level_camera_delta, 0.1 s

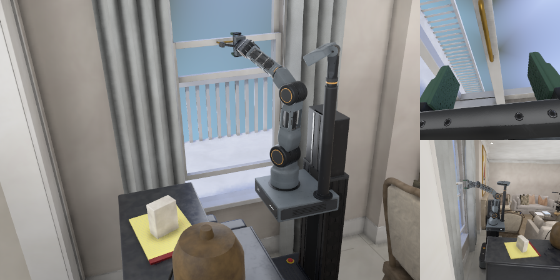R 115 317 2019, -25 0 97, -2 -100 0, 94. Camera 891, -2 40 92, 100 5 0

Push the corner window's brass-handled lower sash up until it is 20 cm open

R501500498499500500500
